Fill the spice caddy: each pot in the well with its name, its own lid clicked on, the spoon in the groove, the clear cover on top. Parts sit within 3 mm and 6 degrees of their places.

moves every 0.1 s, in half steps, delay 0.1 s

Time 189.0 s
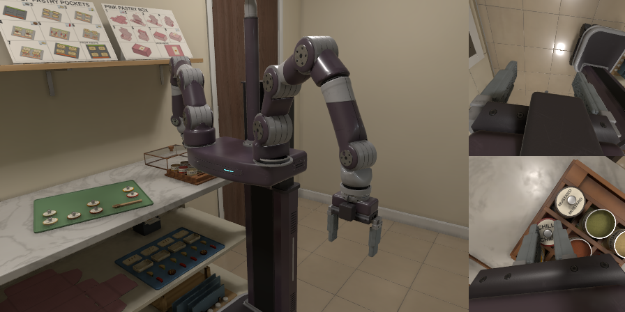C516 R455619657542591502506500400024e441505628 L570614431500600500429500570094e552499465

R491472492500494500500
R479450482500488500500
R457452461500474500503
R435464444500462500505
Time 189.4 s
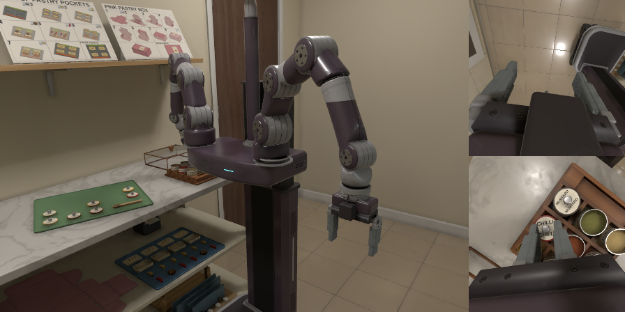C516 R451612654542591506514500401024e440498620 L570614431500600499429501570094e552499465

R422482434500456500500
R418496430497454500500
R418500430497452500500
R418500430499452501504
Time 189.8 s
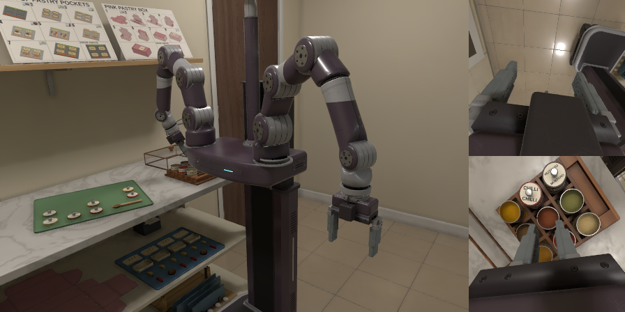C516 R434609639538590520546500411029e431494606 L570614430500600500429501570094e552499465

R418502430499452501500
R418502430497452500503
R413502428497452500500
R413502428496452501500
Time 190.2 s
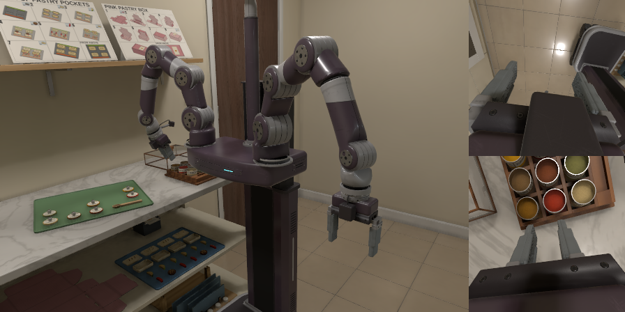C516 R416609624529590533576500435036e423494592 L570614430500600500429501570094e552499465

R415502430496452501500
R413502428499452501504
R415502427499452501500
R413502425497452500500
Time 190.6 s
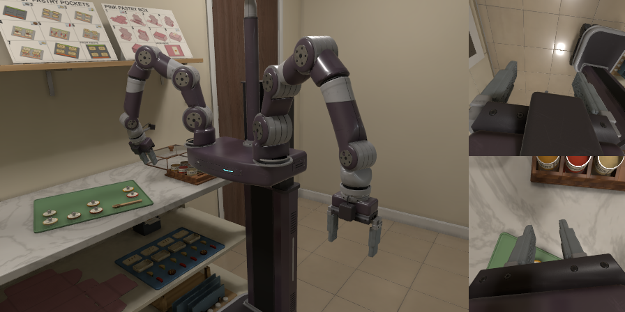C516 R397609608515590541594500466040e417495580 L570614430500600500429501570094e552499465

R412500427497450500500
R412500427497450503505
R415502427497452503500
R413502425497452500500
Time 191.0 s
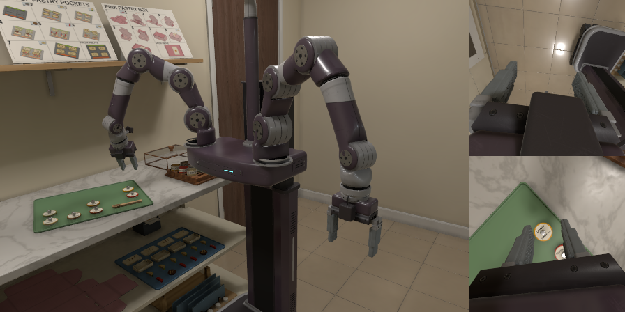C516 R377609591499590543600500503045e413498570 L570614430500600500429501570094e552499465

R413502425497452500500
R412500424499450501504
R412500424499450501500
R413500423499450501500
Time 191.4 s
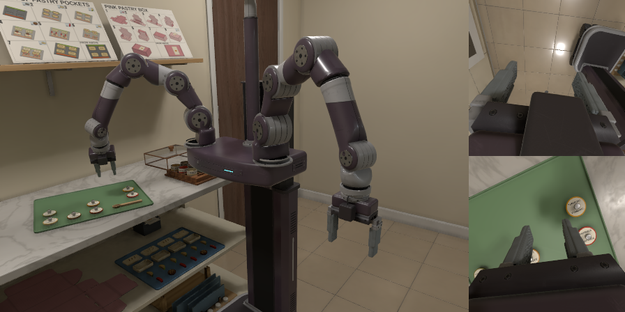C516 R358609574484591539592499539049e407503562 L570614430500600500429500570094e552499465

R415500424499452501500
R415502424499452501504
R416508423497456503500
R418516424497462503500
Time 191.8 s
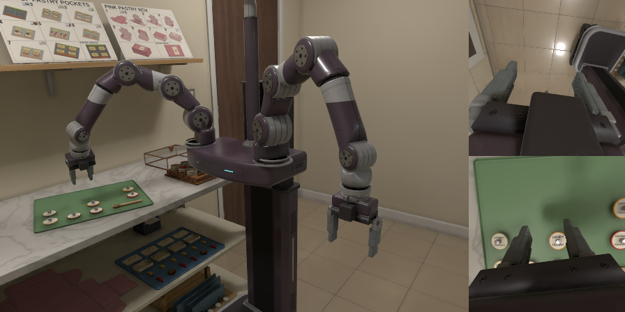C516 R339609558472591531572498569053e402511555 L570614430500600500429500570094e552499465

R420526427499470501500
R425534431499478501500
R439534445
R457530463497494503500
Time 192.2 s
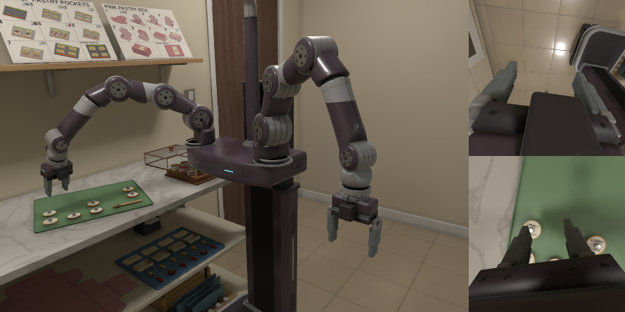C516 R322615542467591525558499582053e394527549 L570614430500600500429500570094e552499465

R479516482
R494504494
hold
hold
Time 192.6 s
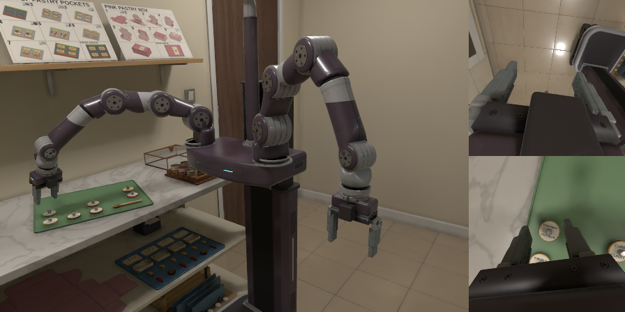C516 R318618538465591524556500583053e393531548 L570614430500600500429500570094e552499465

hold
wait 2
R501498504
hold
hold
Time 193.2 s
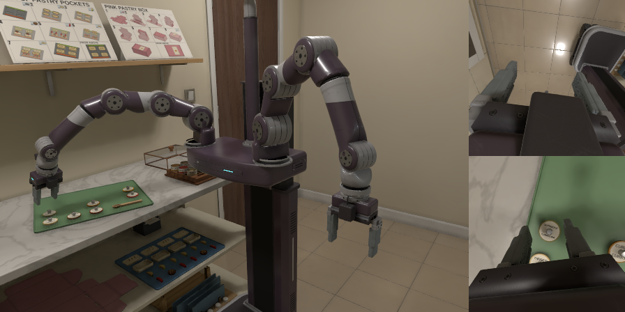C516 R318618538465591524556500583053e393531548 L570614430500600500429500570094e552499465

hold
R501522501500500500488
R501546501500500500477
R500550500
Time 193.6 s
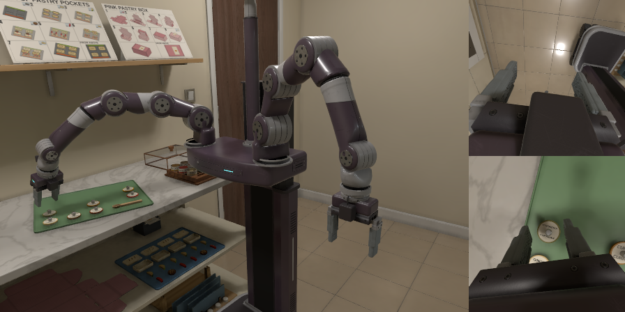C516 R318624538465591524556500583030e392535547 L570614430500600500429500570094e552499465

R501544499
R503526500
hold
hold
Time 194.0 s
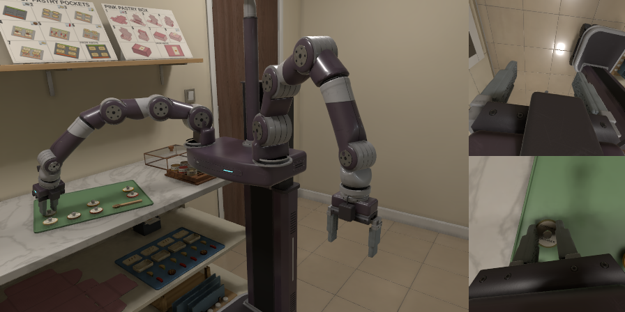C516 R318630538465591524556500583030e391539547 L570614430500600500429500570094e552499465

hold
hold
R499498501500500500470
hold
hold
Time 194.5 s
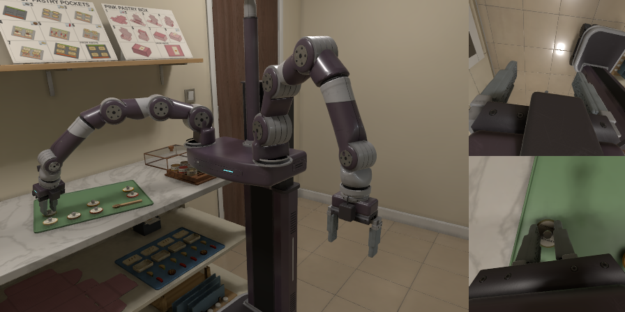C516 R318630538465591524556500583012e391539547 L570614430500600500429500570094e552499465

R501498501
R503484503
R506456506500502500500
R518436515500510500500
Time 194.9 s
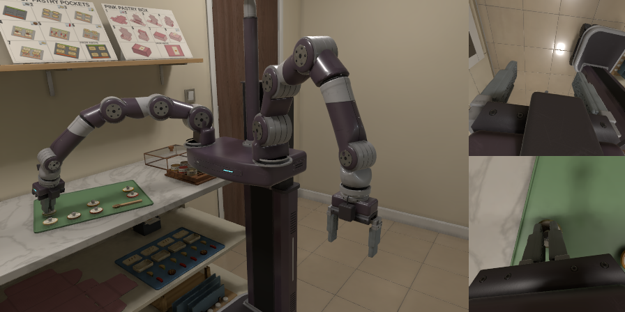C516 R318626538465591524556500583012e392535547 L570614430500600500429501570094e552499465

R537428531500520500500
R555440549501532499500
R572462563501542499500
R582482570501548499500
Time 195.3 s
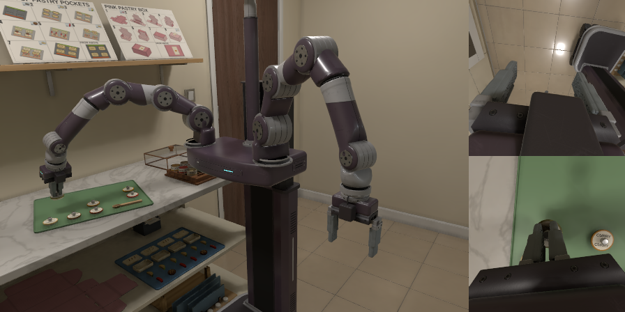C516 R330614547470590531573501568012e398519550 L570614430500600500429500570094e552499465

R587492575501550499500
R587496575501550499500
R588498573500550497500
R588500573500552497500
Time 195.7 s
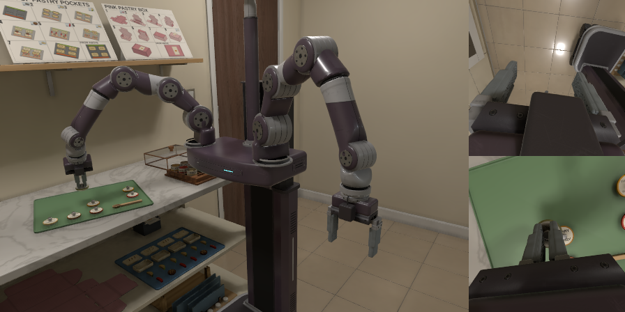C516 R349613563483591539593501537012e403510556 L570614430500600500429500570094e552499465

R588500573501552499500
R589498572501550499500
R588498570501550499500
R588500570500550497500
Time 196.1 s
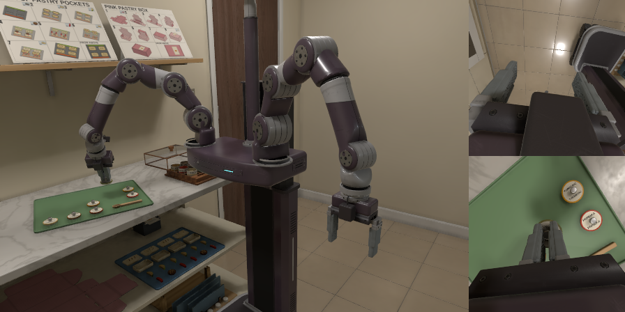C516 R368613578499591542600501500012e407504563 L570614430500600500429500570094e552499465

R589500569500550497500
R589498569501552499500
R588498568501550499500
R588498568501550499500
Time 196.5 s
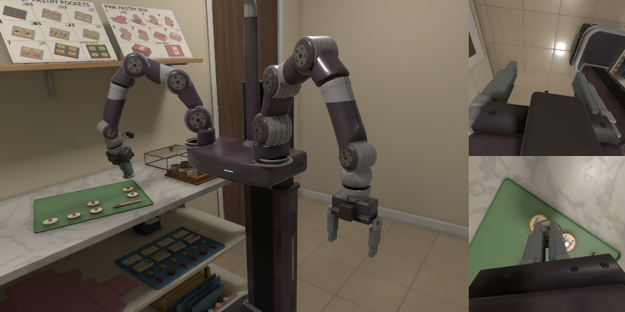C516 R387613593515591539593501463012e411500573 L570614430500600500429500570094e552499465

R588498568501550499500
R587500566500550497500
R588500565500550497500
R587498566501550499500
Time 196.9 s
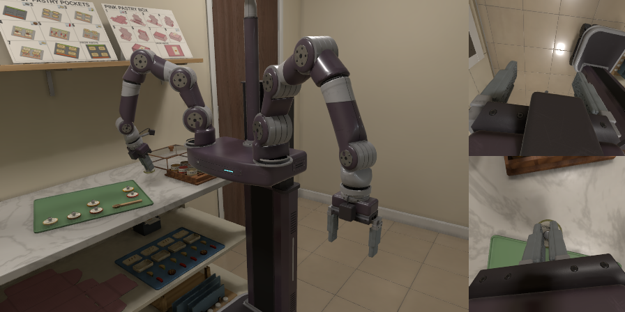C516 R407613607529591530572500431012e416497585 L570614430500600500429500570094e552499465

R585498565501550499500
R587498563501550499500
R585498562503550497500
R582500562503548497500
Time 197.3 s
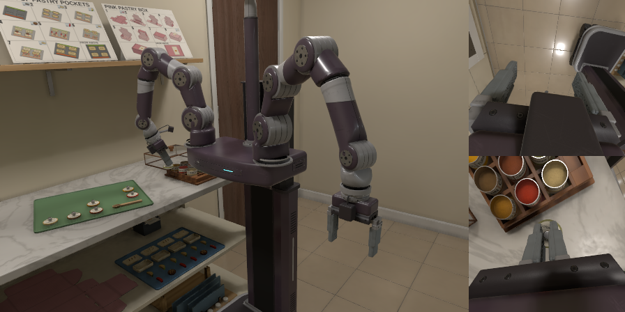C516 R426613621538591517541499409012e424496599 L570614430500600500429500570094e552499465

R581500560501548499500
R572498555501542499500
R555498544503534497500
R535498527503522497500
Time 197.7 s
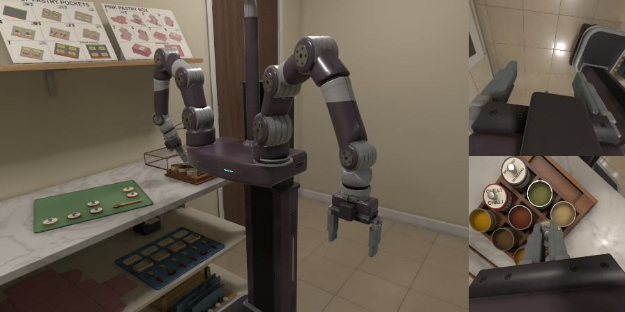C516 R441613633542591504511499401012e433496612 L570614431500600500429500570094e552499465

R516498510
hold
R500500500500500500500
hold
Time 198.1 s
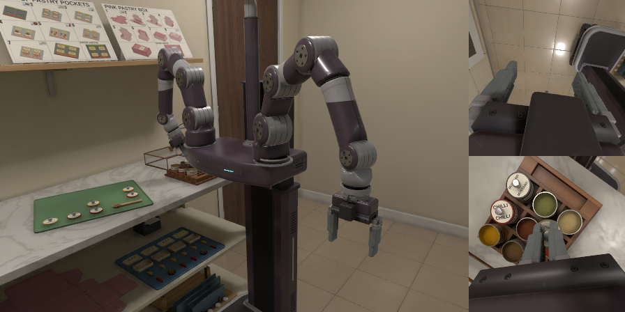C516 R443613634542591503507500400012e434496613 L570614430500600500429500570094e552499465

hold
R525500503
R551502503
R559508503
